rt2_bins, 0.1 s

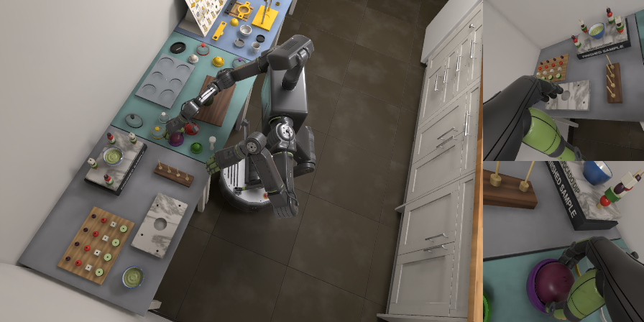R 538 76 34, -1 1 -100, 91 42 0, 58, tips 15 8 124, 24 81 126, 6 81 126, -10 43 56, -22 42 51. L 293 369 386, 0 -1 -100, -98 -19 0, 96, tips 15 12 123, 21 -106 124, 4 -106 125, -13 -107 122, -28 -104 102. Base. Camera 354 901 1593, -10 -41 -91, -99 -2 12

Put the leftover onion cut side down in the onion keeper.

0 128 128 128 128 128 128 98 128 126 128 128 131 128 128 131 128 128 128 128 128 128 128 128 128 128 128 128 128 0 128 128 128 128 128 128 128 128 128 128 128 128 128 128 128 128 128 128
